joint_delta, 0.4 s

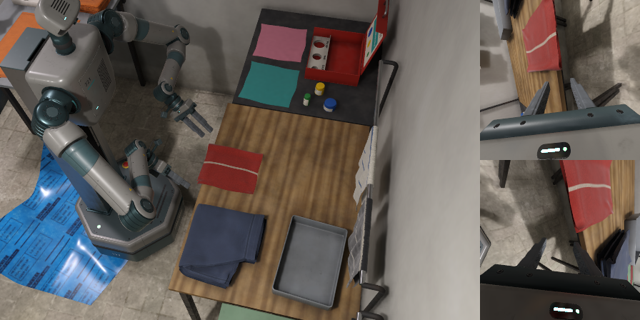R joints 60 28 -122 133 3 -100 53, 435 -121 787, 65 -1 -76, 68 -42 60, 70. L joints 29 46 -81 137 -11 -78 -6, 471 136 831, 73 -20 -65, -66 -1 -75, 54. Torso joints 763. Base. Camera 931 -981 2436, -14 52 -84, 97 23 -2

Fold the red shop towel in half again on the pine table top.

R461495438459295471394496 L427471467440272534538503 B500500500
